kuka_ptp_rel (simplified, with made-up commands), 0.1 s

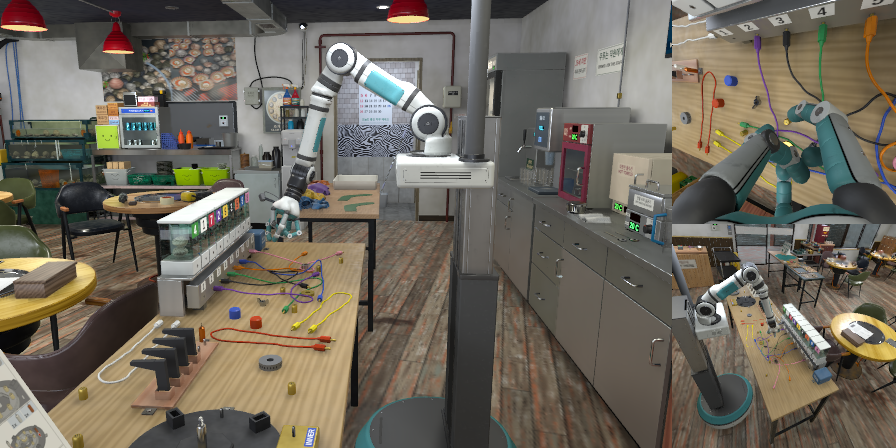R joints 8 48 116 96 27 44, 580 44 1002, 34 40 -85, -71 -48 -51, 39, tips 0 28 100, 19 -6 146, 16 22 108, -16 22 109, -20 -6 146. Torso joints 919. Base. Camera 183 1751 1418, 10 -97 -21, -99 -11 -1

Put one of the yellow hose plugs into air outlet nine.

PTP_REL {A1 -2.70, A2 -0.37, A3 1.31, A4 2.90, A5 -0.14, A6 -3.22}
GRIP(38.7)
